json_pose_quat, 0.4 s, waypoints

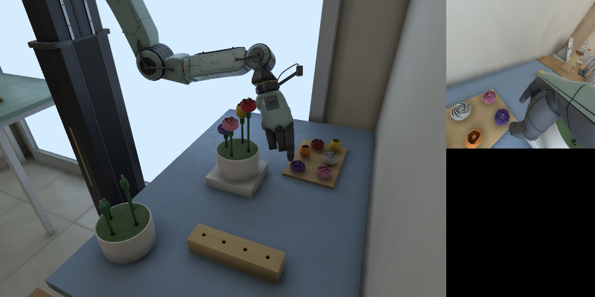R 668 -50 88, 22 8 -97, 36 -93 0, 33, tips 19 20 148, 20 92 150, 8 52 89, -13 48 80. Camera 802 -736 525, -37 76 -53, 91 41 -5
{"arm": {"position": [0.668, -0.050, 0.088], "rotation": [0.020, -0.976, -0.184, -0.118], "gripper": 0.033, "thumb": [0.019, 0.020, 0.148], "index": [0.020, 0.092, 0.150], "middle": [0.008, 0.052, 0.089], "ring": [-0.013, 0.048, 0.080]}}

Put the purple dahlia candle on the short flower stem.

{"arm": {"position": [0.696, -0.033, 0.049], "rotation": [0.023, -0.975, -0.187, -0.117], "gripper": 0.034}}
